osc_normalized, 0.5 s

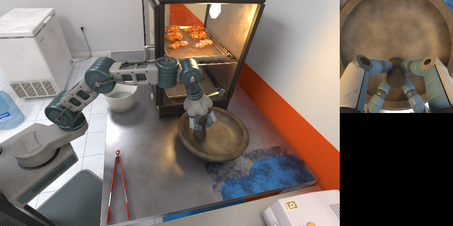R 513 -529 127, 21 -25 -94, -97 5 -23, 29, tips 0 -24 157, 23 0 156, 0 24 157, -25 0 157. Camera -7 -674 670, 62 37 -69, 54 -84 4

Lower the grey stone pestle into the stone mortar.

[0.000, 0.000, 0.000, 0.000, 0.000, 0.000, -0.09, 0.000, -0.291, 0.038, 0.320, 0.000, 0.068, 0.003, 0.326, 0.071, -0.333, 0.000, 0.066]
